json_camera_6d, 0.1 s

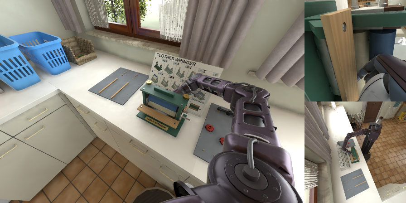R 94 -2 665, -62 26 74, -52 57 -63, 25, tips 13 14 104, 13 65 105, 5 37 53, -9 35 47, -18 35 43. Base. Head -28 46. Camera 564, 0 -69 -72
{"arm": {"position": [0.094, -0.002, 0.665], "rotation": [0.585, 0.781, 0.217, -0.524, 0.568, -0.634], "gripper": 0.025, "thumb": [0.013, 0.014, 0.104], "index": [0.013, 0.065, 0.105], "middle": [0.005, 0.037, 0.053], "ring": [-0.009, 0.035, 0.047], "little": [-0.018, 0.035, 0.043]}, "base": [0.000, 0.000, 0.000], "head": [-0.487, 0.803]}

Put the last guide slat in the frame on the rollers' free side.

{"arm": {"position": [0.094, 0.000, 0.667], "rotation": [0.584, 0.782, 0.216, -0.525, 0.568, -0.634], "gripper": 0.010, "thumb": [0.014, 0.040, 0.097], "index": [0.016, 0.039, 0.098], "middle": [0.005, 0.037, 0.053], "ring": [-0.009, 0.035, 0.047], "little": [-0.017, 0.034, 0.043]}, "base": [0.000, 0.000, 0.000], "head": [-0.487, 0.803]}
